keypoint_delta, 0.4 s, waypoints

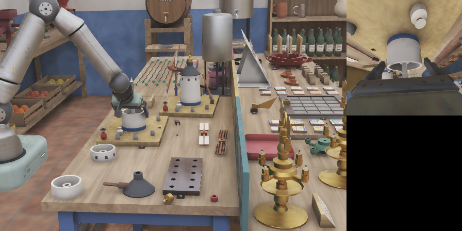R -180 560 1792, 13 73 67, -98 0 20, 108. Base. Camera 647, -1 31 95, 100 3 0

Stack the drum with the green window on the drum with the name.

R482459422497499504496500499 B500500500
